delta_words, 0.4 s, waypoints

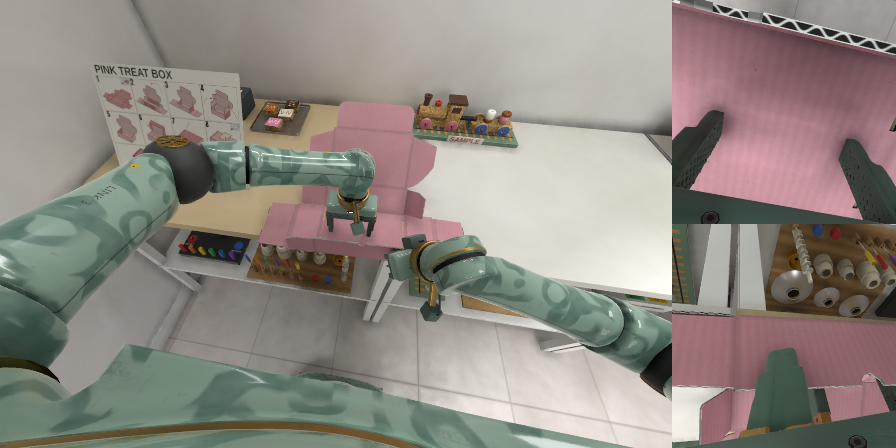R 137 483 247, -15 85 51, -96 -1 -28, 0. L 37 536 354, 0 100 1, -99 0 15, 89. Base. Head 10 55. Camera 1331, 0 82 57, 100 0 0

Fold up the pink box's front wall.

R right 8 down 10 away 46 tipaway 0 open 1 L left 1 down 9 near 2 tipaway 0 open 1 B500500500
